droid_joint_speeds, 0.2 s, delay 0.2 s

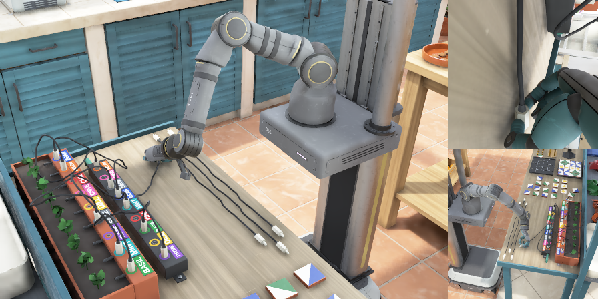R joints 28 59 30 100 -103 73 87, 471 -174 2, -41 -58 -71, 81 -59 0, 5, tips 14 27 90, 15 51 92, 5 36 62. Torso joints 575. Base. Camera 954 982 841, -44 -72 -54, -85 52 0

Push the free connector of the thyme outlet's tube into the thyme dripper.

[-0.02, -0.07, 0.05, 0.00, 0.08, 0.04, -0.06, 1.00, 0.005, 0.042, -0.019, 0.003, -0.028, -0.023, 0.004, 0.000, -0.011, -0.001, 0.000, 0.000, 0.00]
